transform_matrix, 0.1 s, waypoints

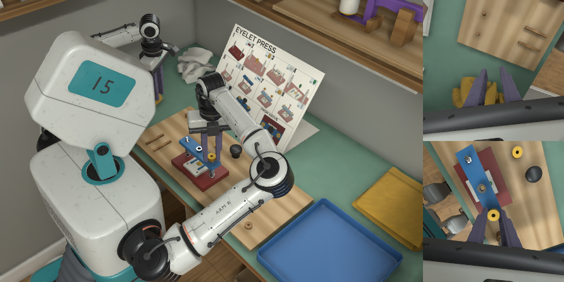R 396 -13 125, 0 0 -100, 84 -54 0, 25. L 454 343 126, 0 0 -100, -87 -50 0, 28. Base. Camera -177 -689 1031, 47 55 -69, 76 -65 -1
right matrix: 0.543 0.840 0.003 0.396 0.840 -0.543 0.004 -0.013 0.005 0.000 -1.000 0.125; gripper: 0.025
left matrix: 0.496 -0.868 0.001 0.454 -0.868 -0.496 0.000 0.343 0.000 -0.001 -1.000 0.126; gripper: 0.028
base: 0.000 0.000 0.000

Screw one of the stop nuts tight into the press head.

right matrix: 0.544 0.839 -0.003 0.396 0.839 -0.544 -0.002 -0.014 -0.004 -0.001 -1.000 0.126; gripper: 0.000
left matrix: 0.494 -0.870 0.009 0.454 -0.870 -0.494 0.001 0.343 0.003 -0.009 -1.000 0.126
